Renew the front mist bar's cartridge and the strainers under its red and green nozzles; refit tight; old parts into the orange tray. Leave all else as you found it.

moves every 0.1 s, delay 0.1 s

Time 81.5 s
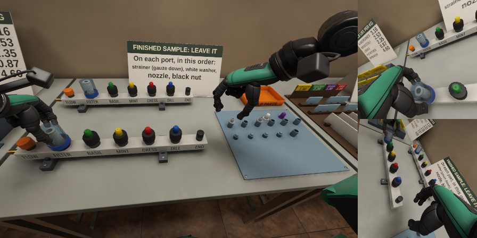C543 R537558323500600501419500559042t515518624i524575625m506575625r490540566l479539559e625526261 L418572311501600500557500418052t515487624i524420625m506420625r490460566l479461559e380515221 E481536

L499500500498446501500e527477548
L499500500498446501500
L499499500498446501500e527492541
L500500500498447500500e527493535
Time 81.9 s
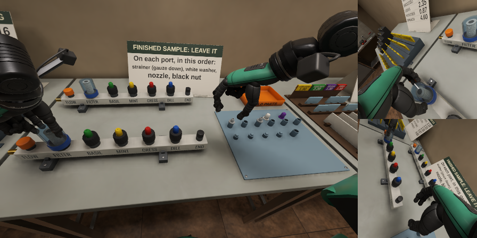C543 R537558323500600501419500559042t515518624i524575625m506575625r490540566l479539559e625526261 L418571311500600502598500483052t515487624i524420625m506420625r490460566l479461559e390507240 E481536

L500500500499450500500e526492529
L500499500499468500500
L500499500499488500500
hold
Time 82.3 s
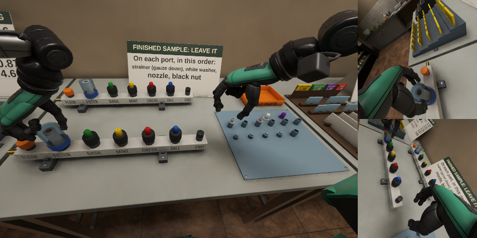C543 R537558323500600501419500559042t515518624i524575625m506575625r490540566l479539559e624526261 L418571311500600501588500547052t515487624i524420625m506420625r490460566l479461559e398505251 E481536

Lt500499500
L500500499500500500500
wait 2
L500499500500501500500i500503500m500502500
L500499500500503500500t500499500i500508500m500508500
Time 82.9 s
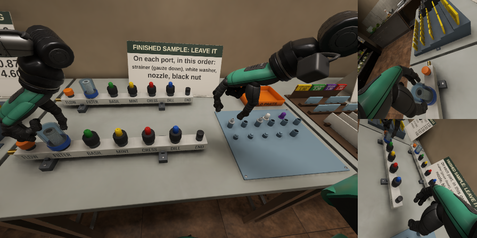C543 R537558323500600500419500559042t515518624i524575625m506575625r490540566l479539559e625526261 L418571311500600500587500548052t515487624i524420625m506420625r490460566l479461559e399505252 E481536

L500500500500508500500i500505500m500505500
L500500500500514500500t501488499i499503500m500503499r500500499l500500499
L500500499500522500500t502472494i499508498m500507497r500500497l500500498
L500499499500530500500t503458486i498517495m500515494l501500497e490496484
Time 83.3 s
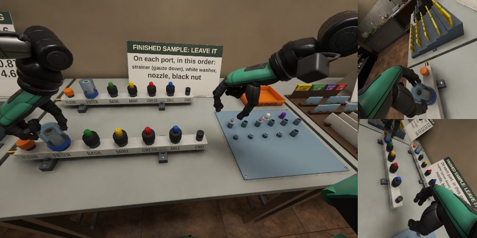C543 R537558323500600500419500559042t515518624i524575625m506575625r490540566l479539559e625526261 L418571311500600500593500538045t515486624i524425625m506425625r490460566l479461559e398505250 E481536

L500500499500540500500t503457484i498520495m500517494r500500497
L499499499501549499500t503456483i498524494m499521493r500500497l501499497e478500465
L499499499501553499500t503456483
L500500499501553500500i498525493r500500497l500500498
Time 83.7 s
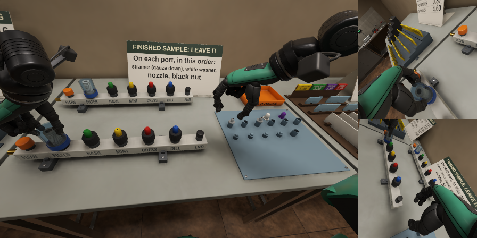C543 R537558322500600500419500559042t515518624i524575625m506575625r490540566l479539559e624525261 L418571311500600500598500482040t516481624i523425625m506426624r490460562l479461556e391504240 E481536

L501500498501553500500r500499497l500500498e475519453
L501500498501553500500
L501500498501554499500
L501499498501553499500t502456483i497524493r500499498l500499498e488525462
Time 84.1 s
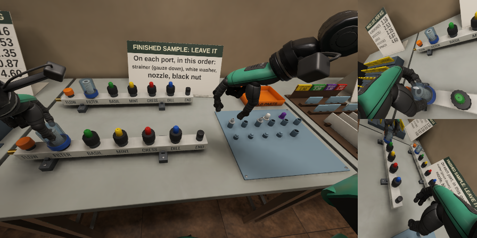C543 R537558323500600500419500559042t515518624i524575625m506575625r490540566l479539559e625525261 L418572311500600500558500418040t517481624i524426625m505426624r490460559l479460553e381511221 E481536

L501499499501550500500
L501499499502547500500
L500499499501546499500r499499499l500499499
L499499499501546499500e498512505
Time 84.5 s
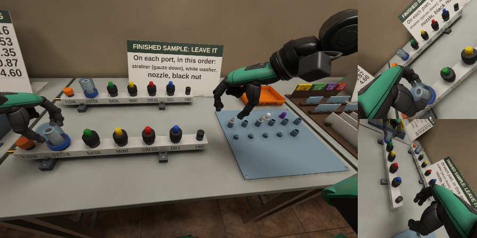C543 R537558322500600500419500559042t515518624i524575625m506575625r490540566l479539559e625525260 L418571311499600500487500401040t515481624i524426625m505426625r490459557l478459551e378520210 E481536

L499499500501547500500
L499499499501549500500
L499499500500552500500
L499499500500553499500
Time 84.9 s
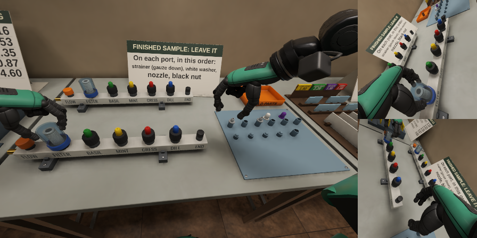C543 R537558322500600501419500559042t515518624i524575625m506575625r490540566l479539559e625525261 L418572310499600500426499433040t515480624i524425625m505426625r490458556l478458551e377523215 E481536

L499500500500553499500
L499500500500553500500
L499499500500553500500e519497545
L499500499500553500500
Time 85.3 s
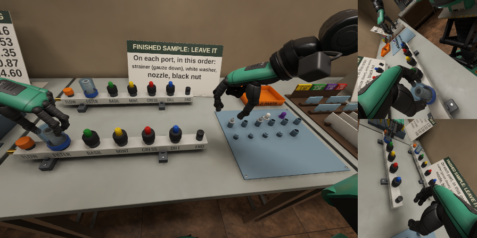C543 R537558322500600501419500559042t515518624i524575625m506575625r490540566l479539559e625525261 L418572311500600501400500506040t515480624i524425625m505426625r490458556l478458551e381524233 E481536

L499500499500553501500e525492542
L499500499500553501500
L499500499500553501500e523493529
L499500499500553501500e523483523
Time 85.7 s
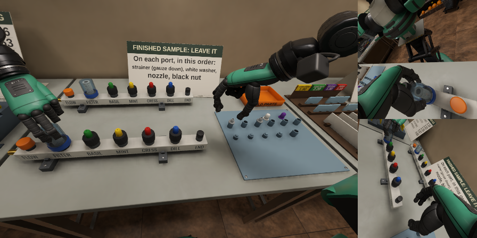C543 R537558323500600501419500559042t515518624i524575625m506575625r490540566l479539559e624526261 L418572311500600501434499575040t514480624i524426625m504426625r490458556l478458551e391522250 E481536

L499500499499543501500e520476514
L499500499500523501500
L499500499500507500500
hold
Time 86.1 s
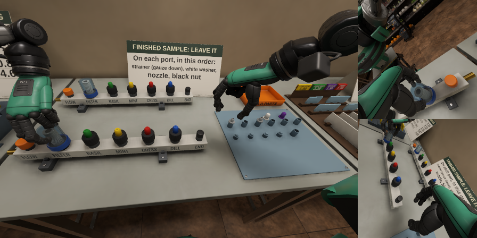C543 R537558322500600500419500559042t515518624i524575625m506575625r490540566l479539559e624525260 L418572311500600500487500599040t514481624i524426625m504426625r490458556l478458551e398515257 E481536

hold
hold
L499499499500498500500t503464488i497519495m501518494r500499500
L499499499500496500500t501486497i499508498m501507498
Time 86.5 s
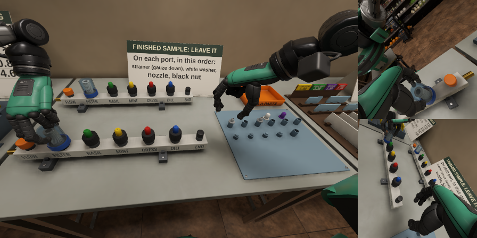C543 R537558322500600500419500559042t515518624i524575625m506575625r490540566l479539559e624525261 L418572311500600500488500599040t514481624i524426625m504426625r490458556l478458551e398515257 E481536

L499500499501492500500t500501500i500499500m500499500r500501500
L499500499501486500500t501501500r500501500e496498496
L500499499500477500500t502501500i500498500m499498500
L500500500500469500500t502501500i500497500m500498500
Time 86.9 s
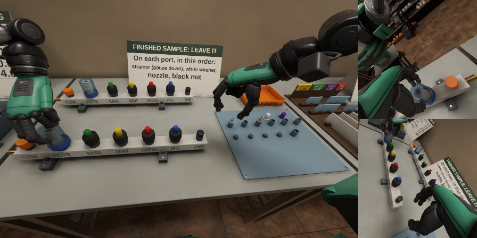C543 R537558323500600501419500559042t515518624i524575625m506575625r490540566l479539559e624526261 L418572311500600500477500597044t512484624i524425625m505424625r490458556l478458551e398515256 E481536

L500501500500459499500t501504500i500495500m500495500r500500501l500500501e484502483
L500500500500451499500t501505500m501494500r500500503l500501503
L500499499500447499500t501503500i500498500m501496500r500501504l501503504
L500499499501447499500t501500500m501500500r500501507l501502505
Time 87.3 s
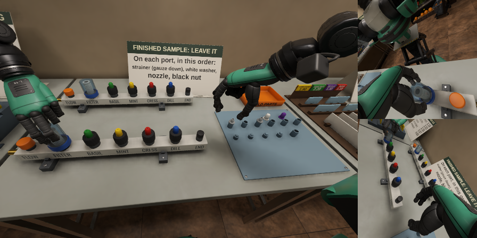C543 R537558323500600500419500559042t515518624i524575625m506575625r490540566l479539559e625526261 L418572311499600500428500569052t514487624i524420625m505419625r490458557l478459552e392516250 E481536

L500498500501447499500t501498500m501502500l500501502
L501498500500447499500r500500504l500500502
L501499500500447499500r500500502l500500502
L501499500501447499500r500500502l501501502e487501453
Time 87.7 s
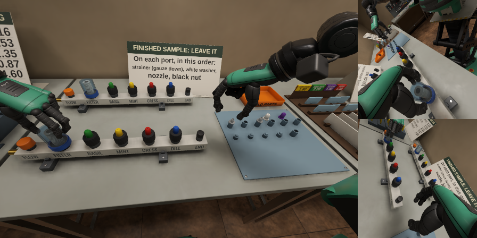C543 R537558323500600500419500559042t515518624i524575625m506575625r490540566l479539559e625526261 L418572311499600499400499498052t515487624i524420625m506419625r490460564l478461556e382518232 E481536

L501499500501448499500l501500502
L502498500501450499500l501500502
L503498500501453499500e498497472
L503499499500456499500
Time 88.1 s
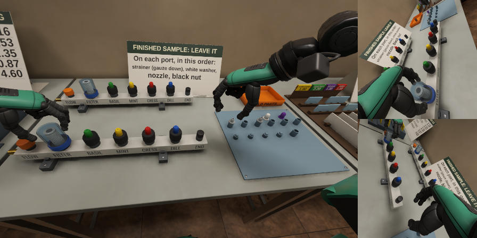C543 R537558323500600500419500559042t515518624i524575625m506575625r490540566l479539559e625526261 L417572311499600499430499429052t515486624i524420625m506420625r490460566l479461559e378519215 E481536

L502499499500458499500e499504490
L501499500499458500500e498509500
L500500500499456500500e499506509
L500500500499452500500
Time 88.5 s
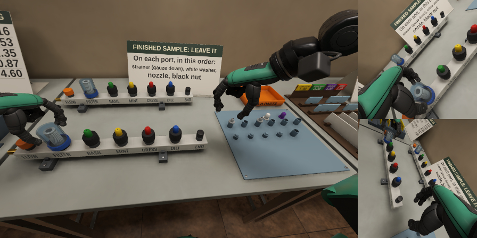C543 R537558323500600501419500559042t515518624i524575625m506575625r490540566l479539559e625526261 L418572310500600500487500401052t515486624i524420625m506420625r490460566l479461559e377519210 E481536

L500500501499449500500
L499500501499447501500
L499500501499446501500
L499500500499446501500e522478549
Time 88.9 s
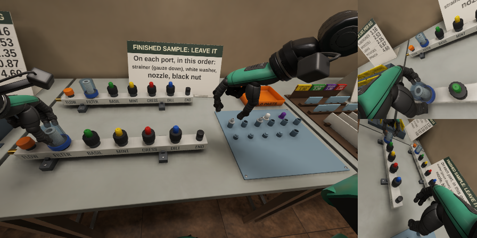C543 R537558323500600501419500559042t515518624i524575625m506575625r490540566l479539559e625526261 L418572311501600500557500418052t515486624i524420625m506420625r490460566l479461559e380515221 E481536

L499500500498447501500e527478548
L499500500498447501500e528484545
L500500500498446501500
L500499500498446500500e527494536
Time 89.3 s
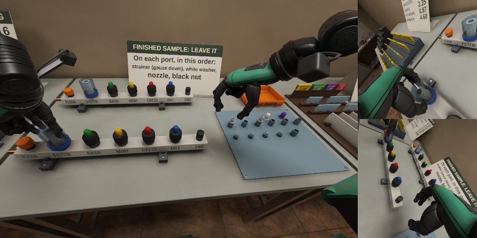C543 R537558322500600500419500559042t515518624i524575625m506575625r490540566l479539559e624526261 L418572311500600501598500482052t515486624i524420625m506420625r490460566l479461559e389507240 E481536

L500500499499450500500e525491527
L500499500500469501500
L500499500499488500500
hold
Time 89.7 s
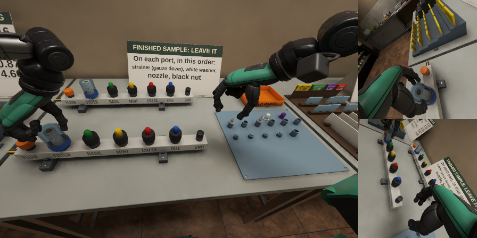C543 R537558323500600500419500559042t515518624i524575625m506575625r490540566l479539559e624526261 L418572311499600501589500547052t515487624i524420625m506420625r490460566l479461559e398505251 E481536

hold
hold
hold
L500500500500501500500i500505500m500505500
L500500499500503500500i500511500m500511500
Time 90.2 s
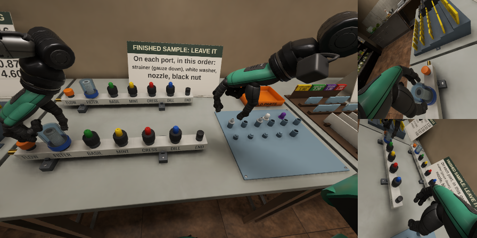C543 R537558323500600500419500559042t515518624i524575625m506575625r490540566l479539559e625526261 L418572311500600500587500548052t515487624i524420625m506420625r490460566l479461559e399505252 E481536

L500500499501508500500t500495500i500501500m500501500
L500499500501514500500t501480497i499505499m500505498r500500498l500499499
L500499500500522500500t503464491i498512497m500511496r500500497l500500497
L500500499500530500500t504454483i498520495m499518493e490496484
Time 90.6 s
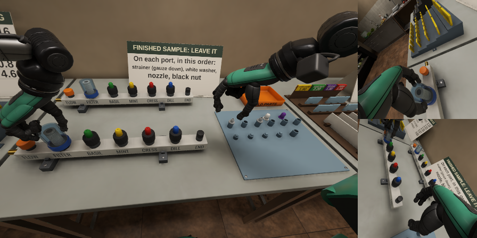C543 R537558323500600500419500559042t515518624i524575625m506575625r490540566l479539559e625526261 L418572311500600501593500538044t516484624i524425625m506425625r490460566l479461559e397505250 E481536

L499500499500540500500t503457484i498520495r500500497l501500497
L499499499500549500500t503455482i498524493m500521492r500500497e479500467
L499500498501553500500m500521493l501499498
L500500498501553500500r500500497l500499498e474512455
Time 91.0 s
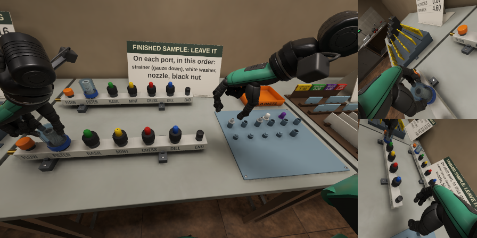C543 R537558323500600500419500559042t515518624i524575625m506575625r490540566l479539559e624526261 L418572311500600500598500482040t516481624i524425625m505426624r490460562l479461556e391504241 E481536

L500500499501553500500m500521493l500500498
L501500499501554500500e478523452
L501499499501554499500r500499497l500499498
L501499499501553499500
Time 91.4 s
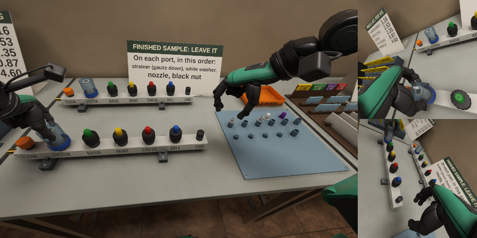C543 R537558322500600500419500559042t515518624i524575625m506575625r490540566l479539559e625525261 L418572311500600500557500418040t516480624i525425625m506426625r490460559l479460553e381511221 E481536

L501499499502550500500
L501499499502547500500
L500499499501546500500r500499499l500499499
L500499500501546499500
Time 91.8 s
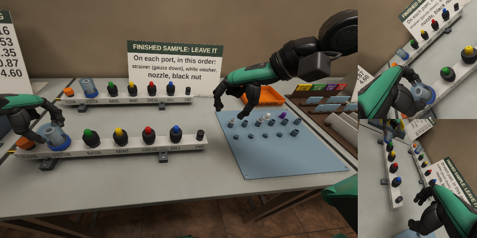C543 R537558322500600500419500559042t515518624i524575625m506575625r490540566l479539559e625525261 L418572311499600500487500401040t515480624i525425625m506425625r490459557l479459552e378520210 E481536

L500499500501547499500e499510514
Re499499501 L499499500501548500500
L499499500501550500500
L499499500501551500500
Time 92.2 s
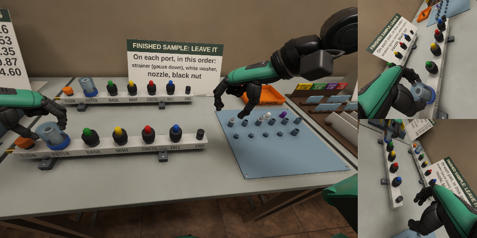C544 R537557322500600500419500559042t515518624i524575625m506575625r490540566l479539559e625525261 L418572310499600500426499433040t515480624i525425625m506425625r490458556l478458551e377523215 E481536

L499500499500552500500
L499500499500553500500
L500500499500553500500e518500545
L500500499500553501500t506456482i496525493m499523491r499499499
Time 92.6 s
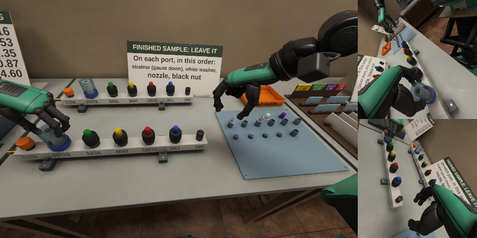C543 R537558322500600500419500559042t515518624i524575625m506575625r490540566l479539559e625525260 L418572311500600500400500504040t514480624i525425625m506425625r490458556l478458551e381524233 E481536

L499500499500553501500e524494540
L499500499500553500500
L499500499500553501500e523493529
L499500499500553501500e523483522
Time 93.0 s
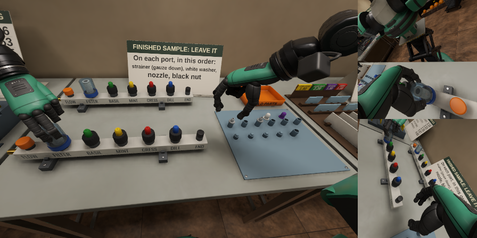C543 R537558322500600500419500559042t515518624i524575625m506575625r490540566l479539559e624525260 L418572311500600501432500574040t515480624i524425625m504426625r490457556l478458551e391522250 E481536

L499500499500545501500e520476514
L499500499500525500500
L498499499500508500500
hold
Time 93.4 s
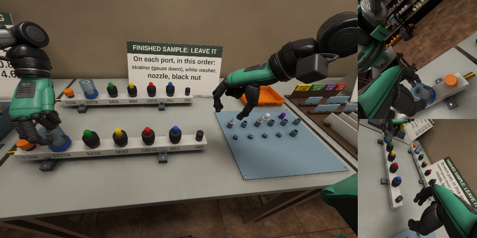C543 R537558323500600500419500559042t515518624i524575625m506575625r490540566l479539559e624525261 L418573311500600501487499599040t516481624i524426625m504426625r490457556l478458551e398516257 E481536

L498500499500500500500
hold
hold
L498499499500498500500t503471492i498515497m501513496
L498499499500495500500t500495500i500503500m500502500
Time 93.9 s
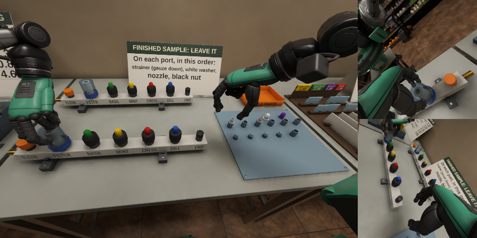C543 R537558323500600500419500559042t515518624i524575625m506575625r490540566l479539559e624525261 L418573311500600500488500599040t515481624i524426625m504426625r490457556l478458551e398516257 E481536

L499500499500491500500t500501500i500499500m500499500e498498497
L499500499500486500500t501501500i500499500m500499500
L499500499500478499500t502501500i500498500m500498500
L499500500500469499500t502501500i500497500m500498500
